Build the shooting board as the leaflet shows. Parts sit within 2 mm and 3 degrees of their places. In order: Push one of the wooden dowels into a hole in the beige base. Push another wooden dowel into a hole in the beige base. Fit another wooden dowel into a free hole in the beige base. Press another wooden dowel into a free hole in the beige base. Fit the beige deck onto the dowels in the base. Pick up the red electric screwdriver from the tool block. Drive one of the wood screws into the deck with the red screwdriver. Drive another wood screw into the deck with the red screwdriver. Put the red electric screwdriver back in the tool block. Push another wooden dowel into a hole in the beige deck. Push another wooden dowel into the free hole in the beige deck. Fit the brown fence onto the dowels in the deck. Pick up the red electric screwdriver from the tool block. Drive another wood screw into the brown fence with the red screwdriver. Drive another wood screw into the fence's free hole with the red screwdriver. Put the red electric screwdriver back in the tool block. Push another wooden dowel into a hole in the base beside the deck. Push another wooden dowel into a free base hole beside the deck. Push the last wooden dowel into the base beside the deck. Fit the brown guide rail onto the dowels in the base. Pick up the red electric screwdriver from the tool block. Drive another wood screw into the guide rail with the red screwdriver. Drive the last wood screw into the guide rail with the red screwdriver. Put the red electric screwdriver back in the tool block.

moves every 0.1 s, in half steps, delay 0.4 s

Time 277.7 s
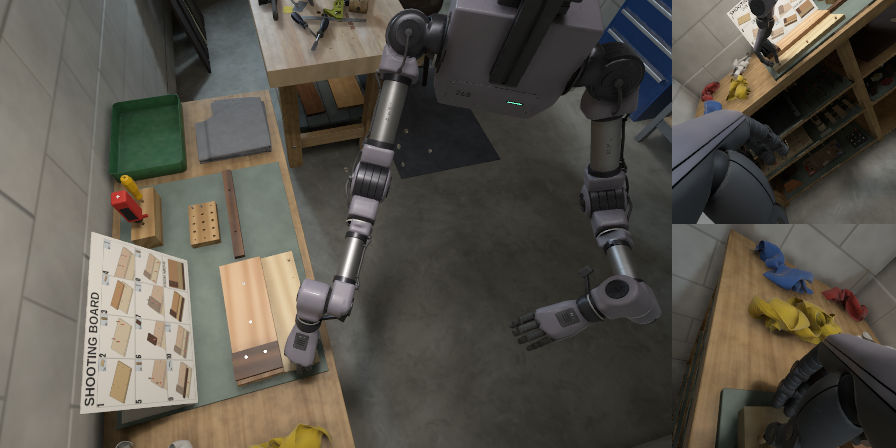C561 R491764296500600501472501404013t515533625i522561625m505562625r489540566l473537560e530692388 L636737311500600500597500524088t515505624i525402626m505402625r485401622l462406607e687705385

R500470500t500499500
R500478500
hold
hold
hold
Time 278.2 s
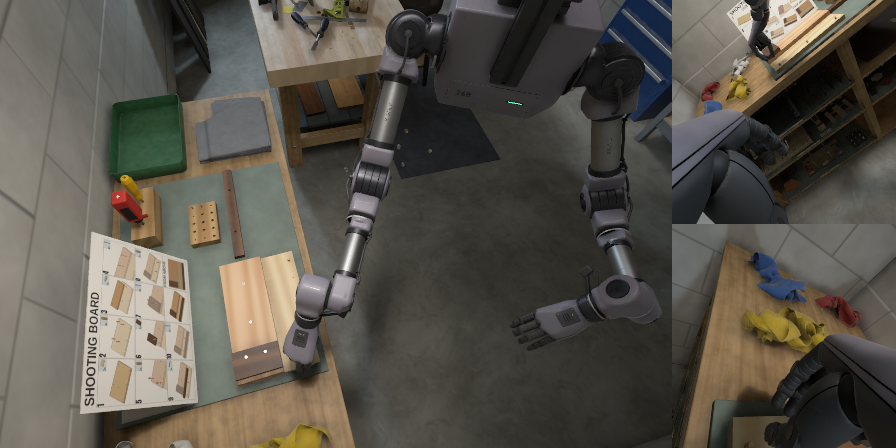C561 R491755296500600500472500404014t515533625i522561625m505562625r489540566l473537560e531695391 L636737311500600500597500524088t515505624i525402626m505402625r485401622l462406607e688705385

R500500500
hold
Rt500495501i501507502m500503501r500500501
Rt499482502i502521503m500514503r500498513l500499505
Rt500467501i503534501m500524503r500511539l500501526
Rt500463498i503535497m500535500r497547553l496525546
Rt501472496i502523496m500527499r495564540l489555540
Ri501511497m500520497r496548517l488559518
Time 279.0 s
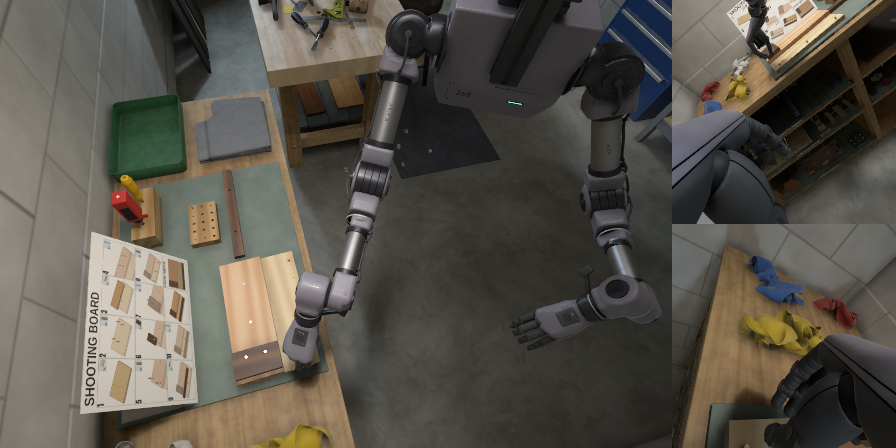C561 R491753296500600500472500404016t515531625i522563626m505562625r489540566l473537560e531695392 L636737311500600500597500524088t515505624i525402626m505402625r485401622l462406607e688705385

Rm500510498r498523500l492537499
Rr499511498l496517494
R497500503t500501500i500496501m500499499r500502499l502492503
R488498519500504500500t500505501i499493501m500495500r500496500l502491504
R477498539500510500500t500508501i499490501m500491500r501490500
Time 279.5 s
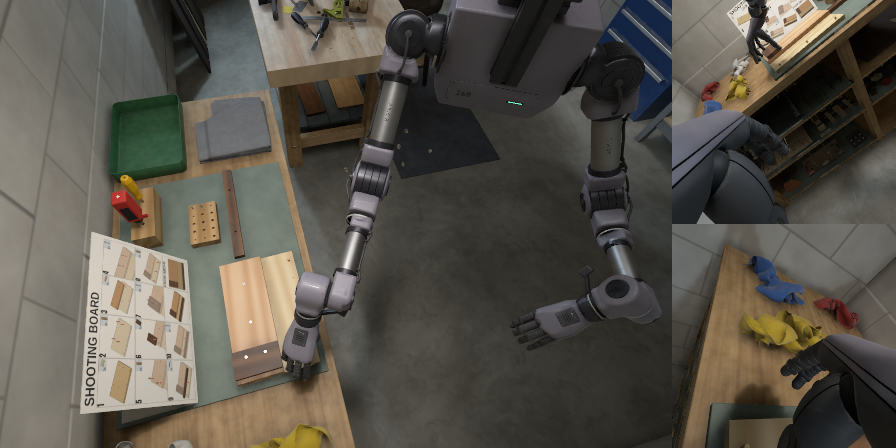C561 R491753296500600500472500404096t515489624i526604625m505601627r485595623l464584610e531695392 L636737311500600500597500524088t515505624i525402626m505402625r485401622l462406607e688705385

R467498559500514500500t499510501i499490500m500490500r501489500l501495501
R462496571500518500500t499511501i499490500m500489500r501489500l501493500
R454496582500520500500t500511500i499490500m500489500r501490500l502492500
R451498585500520500500t500511500i499490500m500489500r501490500l501493499
R447498590500522500500t500510500i499489500m500489500r501490500l500500499
